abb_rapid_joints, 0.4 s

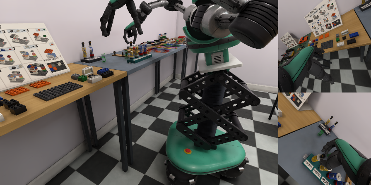R joints 138 36 -110 117 77 -71 83, 517 -48 936, -1 -1 -100, 100 2 -1, 26, tips 15 27 124, 23 67 126, 6 67 125, -9 41 62, -22 40 55. L joints 120 114 -68 130 92 -89 27, 362 431 1021, -1 -1 -100, -98 -19 1, 96, tips 15 12 123, 21 -106 124, 4 -106 125, -13 -107 122, -28 -104 102. Torso joints 147. Base. Camera 139 951 1042, 29 -87 -41, -95 -30 -3
T_ROB_R: MoveAbsJ [138.0,35.6,-110.2,117.1,76.9,-71.4,83.2], vmax, fine, tool0;
T_ROB_R: g_MoveTo 25.7;
T_ROB_R: Set_thumb [14.6,26.5,124.1];
T_ROB_R: Set_index [23.3,67.1,125.5];
T_ROB_R: Set_middle [6.2,67.3,125.2];
T_ROB_R: Set_ring [-9.4,40.7,61.5];
T_ROB_R: Set_little [-22.1,40.3,55.4];
T_ROB_L: MoveAbsJ [119.8,113.8,-67.9,130.0,92.3,-88.9,27.2], vmax, fine, tool0;
T_ROB_L: g_MoveTo 96.0;
T_ROB_L: Set_thumb [15.1,12.0,123.1];
T_ROB_L: Set_index [21.1,-105.7,124.2];
T_ROB_L: Set_middle [4.0,-106.2,125.3];
T_ROB_L: Set_ring [-12.5,-106.9,121.6];
T_ROB_L: Set_little [-28.1,-104.4,102.2];
Set_torso [147.5];
Set_base [0.0,0.0,0.0];

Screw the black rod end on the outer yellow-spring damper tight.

T_ROB_R: MoveAbsJ [129.4,47.5,-104.5,113.1,95.4,-51.9,19.0], vmax, fine, tool0;
T_ROB_R: g_MoveTo 25.6;
T_ROB_R: Set_thumb [14.7,26.1,124.1];
T_ROB_R: Set_index [24.0,66.7,125.6];
T_ROB_R: Set_middle [6.1,66.4,125.2];
T_ROB_R: Set_ring [-9.7,40.6,63.9];
T_ROB_R: Set_little [-21.2,40.3,58.6];
T_ROB_L: MoveAbsJ [119.7,113.8,-68.0,130.1,92.2,-88.8,27.2], vmax, fine, tool0;
